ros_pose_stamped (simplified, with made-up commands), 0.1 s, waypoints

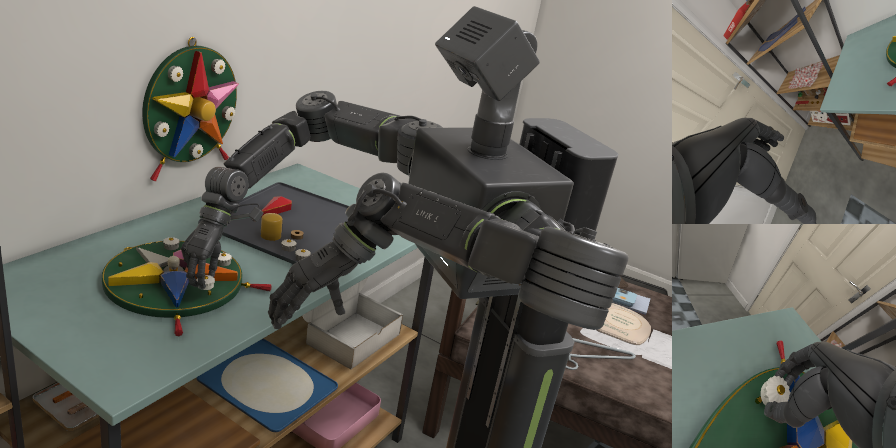R 492 -261 59, -1 0 -100, 65 76 0, 30, tips 13 17 105, 21 59 105, 5 59 105, -8 36 47, -19 35 43. L 408 178 259, 0 0 -100, -100 0 0, 81, tips 13 10 103, 18 -89 104, 3 -90 105, -11 -90 102, -24 -88 86. Base. Camera 684 1003 831, -31 -84 -44, -95 30 10
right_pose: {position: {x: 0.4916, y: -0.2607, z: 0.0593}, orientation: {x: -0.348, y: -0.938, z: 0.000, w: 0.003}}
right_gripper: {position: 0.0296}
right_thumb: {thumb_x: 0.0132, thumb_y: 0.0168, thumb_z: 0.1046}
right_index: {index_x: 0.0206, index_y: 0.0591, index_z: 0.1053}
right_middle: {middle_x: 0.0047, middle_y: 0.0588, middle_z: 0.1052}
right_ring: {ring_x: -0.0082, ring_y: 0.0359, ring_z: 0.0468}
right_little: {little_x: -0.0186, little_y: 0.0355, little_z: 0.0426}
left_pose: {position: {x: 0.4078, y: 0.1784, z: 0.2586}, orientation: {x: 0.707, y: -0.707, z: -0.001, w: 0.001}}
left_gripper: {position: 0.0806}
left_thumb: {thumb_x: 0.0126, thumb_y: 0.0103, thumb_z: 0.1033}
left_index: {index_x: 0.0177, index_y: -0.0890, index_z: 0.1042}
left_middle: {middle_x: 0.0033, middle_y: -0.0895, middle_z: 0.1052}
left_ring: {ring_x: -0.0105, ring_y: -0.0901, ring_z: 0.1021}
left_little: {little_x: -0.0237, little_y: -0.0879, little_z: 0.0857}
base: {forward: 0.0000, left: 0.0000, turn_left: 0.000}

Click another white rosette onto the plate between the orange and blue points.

right_pose: {position: {x: 0.4905, y: -0.2611, z: 0.0579}, orientation: {x: -0.345, y: -0.939, z: 0.002, w: 0.002}}
right_gripper: {position: 0.0156}
right_thumb: {thumb_x: 0.0172, thumb_y: 0.0508, thumb_z: 0.0914}
right_index: {index_x: 0.0181, index_y: 0.0417, index_z: 0.0995}
right_middle: {middle_x: 0.0044, middle_y: 0.0427, middle_z: 0.0991}
right_ring: {ring_x: -0.0082, ring_y: 0.0360, ring_z: 0.0466}
right_little: {little_x: -0.0183, little_y: 0.0355, little_z: 0.0427}
left_pose: {position: {x: 0.4076, y: 0.1780, z: 0.2587}, orientation: {x: 0.707, y: -0.707, z: 0.000, w: 0.000}}
base: {forward: 0.0000, left: -0.0001, turn_left: 0.001}
